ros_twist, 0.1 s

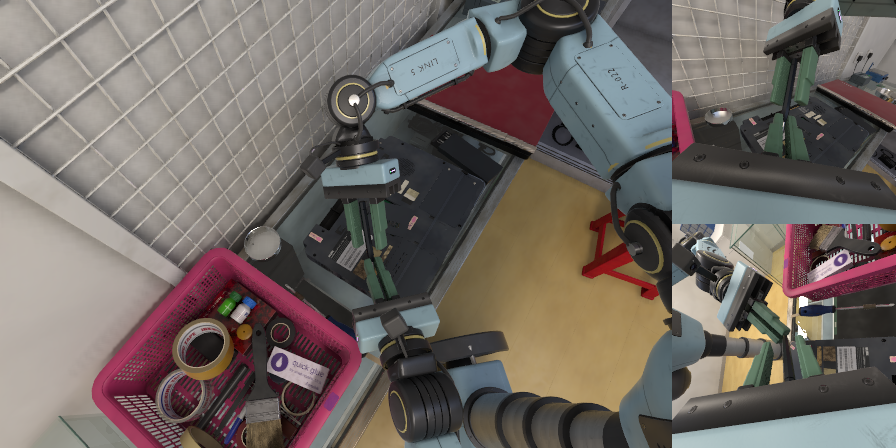R 350 -360 201, 0 76 -65, 77 -41 -49, 32. L 349 -321 180, 8 -96 -25, -100 -6 -6, 6. Camera 413 -145 734, -3 -43 -90, -98 17 -5

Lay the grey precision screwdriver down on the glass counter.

right_twist: {linear: {x: 0.009, y: -0.141, z: 0.128}, angular: {x: -0.09, y: 0.04, z: -0.08}}
right_gripper: {position: 0.036}
left_twist: {linear: {x: 0.000, y: 0.001, z: 0.000}, angular: {x: 0.00, y: 0.00, z: 0.00}}
left_gripper: {position: 0.000}
